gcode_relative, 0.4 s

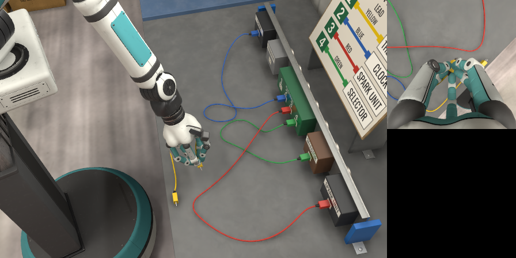R 436 -382 96, 18 -34 -92, -83 46 -33, 11, tips 0 -13 147, 13 -4 145, 7 11 146, -8 13 146, -14 -5 146. Base. Camera 231 -938 1016, 21 56 -80, 90 -43 -7

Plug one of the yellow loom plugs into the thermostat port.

G91 G1 X65.1 Y54.1 Z11.3 A5.4 B-11.0 C8.6 S0.0
M100 (index) -0.5 0.5 -1.0
M100 (middle) -1.0 -0.5 -1.0
M100 (ring) 0.5 -1.0 -0.5
M100 (little) 1.0 0.0 -0.5
